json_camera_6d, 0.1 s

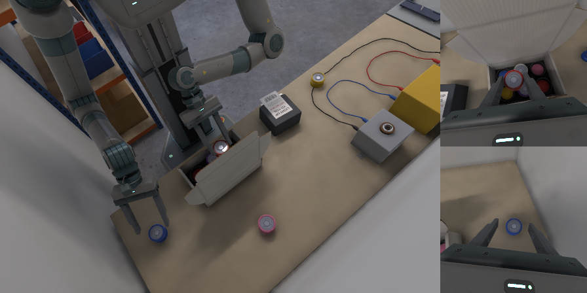R -219 255 843, 25 88 41, -96 27 1, 85. L 1 -1 894, 44 79 43, -82 55 -16, 55. Base. Camera 908, -14 -48 -87
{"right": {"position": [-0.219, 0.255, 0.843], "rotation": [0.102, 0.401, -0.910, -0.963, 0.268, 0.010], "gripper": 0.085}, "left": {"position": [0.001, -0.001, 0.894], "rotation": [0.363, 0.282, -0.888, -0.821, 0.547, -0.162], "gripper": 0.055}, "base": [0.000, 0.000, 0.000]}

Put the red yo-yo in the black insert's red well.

{"right": {"position": [-0.221, 0.273, 0.851], "rotation": [0.096, 0.404, -0.910, -0.966, 0.257, 0.012], "gripper": 0.085}, "left": {"position": [-0.065, 0.034, 0.892], "rotation": [0.393, 0.264, -0.881, -0.800, 0.570, -0.187], "gripper": 0.049}, "base": [0.000, 0.000, 0.000]}
